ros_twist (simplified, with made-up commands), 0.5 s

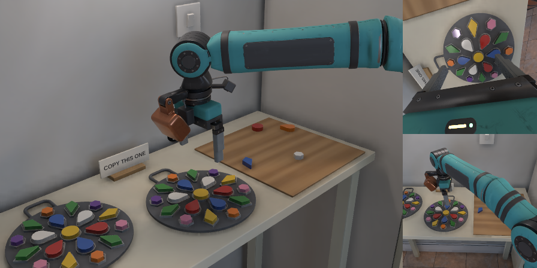R 663 428 122, 0 -7 -100, -100 0 0, 110. Camera -45 1062 597, 67 -61 -42, -68 -74 -2

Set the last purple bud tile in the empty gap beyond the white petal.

twist: {linear: {x: -0.031, y: 0.074, z: 0.091}, angular: {x: 0.08, y: 0.00, z: 0.00}}
gripper: {position: 0.110}
